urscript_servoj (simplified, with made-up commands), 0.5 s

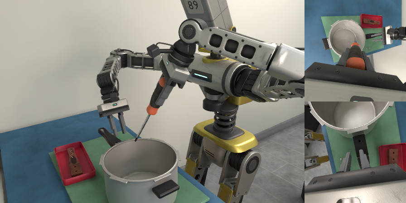R joints 97 44 -100 104 -72 64 -36, 437 -94 163, -2 41 -91, 100 3 0, 26. L joints 126 56 -93 114 -64 78 42, 402 146 369, 28 -38 -88, -37 -89 27, 35. Torso joints 457. Base. Camera 766 728 611, -47 -81 -35, -86 52 -3
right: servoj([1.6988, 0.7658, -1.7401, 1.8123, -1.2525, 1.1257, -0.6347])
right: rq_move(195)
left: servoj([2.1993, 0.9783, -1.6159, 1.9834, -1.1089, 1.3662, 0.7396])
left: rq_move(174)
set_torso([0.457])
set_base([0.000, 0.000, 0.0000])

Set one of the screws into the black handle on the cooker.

right: servoj([1.6834, 0.8123, -1.8763, 2.1326, -1.5377, 1.0914, -0.3161])
left: servoj([2.1995, 0.9794, -1.6151, 1.9837, -1.1087, 1.3658, 0.7392])
left: rq_move(197)
